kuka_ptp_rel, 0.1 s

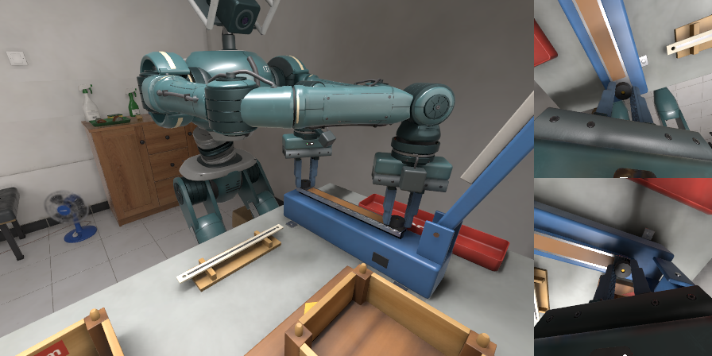R joints 88 2 -88 50 -93 91 -73, 578 -13 887, 1 -1 -100, 86 51 0, 25. L joints 83 14 -85 110 -95 97 60, 348 -10 886, 0 1 -100, -56 -83 -1, 25. Torso joints 327. Base. Camera 714 -455 1149, -69 60 -40, 66 75 -2

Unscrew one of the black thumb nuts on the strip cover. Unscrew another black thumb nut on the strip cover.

R: PTP_REL {A1 0.05, A2 0.10, A3 -0.12, A4 0.15, A5 0.14, A6 -0.15, A7 -11.92}
R: GRIP(13.3)
L: PTP_REL {A1 -0.38, A2 0.02, A3 0.38, A4 0.01, A5 -0.21, A6 0.28, A7 11.87}
L: GRIP(13.2)
